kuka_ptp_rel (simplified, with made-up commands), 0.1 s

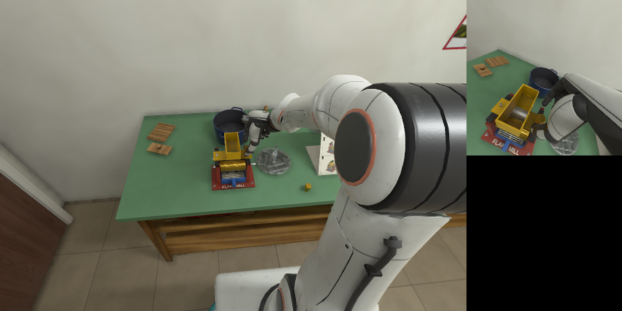R joints 7 5 123 44 25 -51, 607 44 170, 0 27 -96, 100 1 0, 34, tips 26 26 177, 22 100 178, 9 62 105, -14 57 94, -30 55 85. Torso joints 502. Base. Head -5 48. Camera 20 150 767, 67 -6 -74, -9 -100 0

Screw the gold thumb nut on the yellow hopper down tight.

PTP_REL {A1 -0.56, A2 -0.32, A3 0.36, A4 -0.18, A5 -0.42, A6 0.79}
GRIP(27.2)
